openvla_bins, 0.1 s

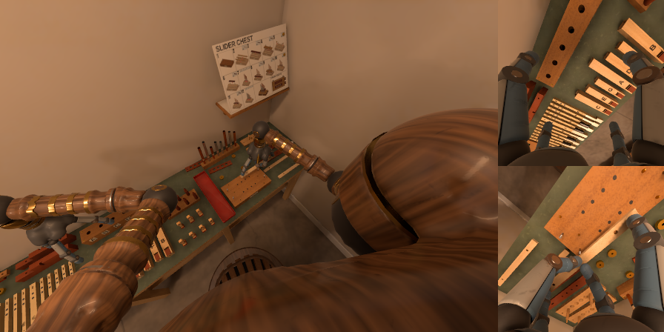R 55 -14 1012, 0 55 83, -61 -66 44, 2, tips 0 -10 178, 116 0 177, 0 11 177, -116 0 177. L -704 281 696, 0 56 83, 91 -35 24, 195, tips 0 110 179, 110 0 179, 0 -110 179, -110 0 179. Base. Head -25 56. Camera 1716, 0 -55 -83

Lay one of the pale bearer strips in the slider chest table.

111 134 125 128 128 128 0 128 128 128 128 128 128 128 128 128 128 128 128 128 128 128 128 128 128 255 128 128 128 128 128 128 128 128 128 128 128 128 128 128 128 128 128
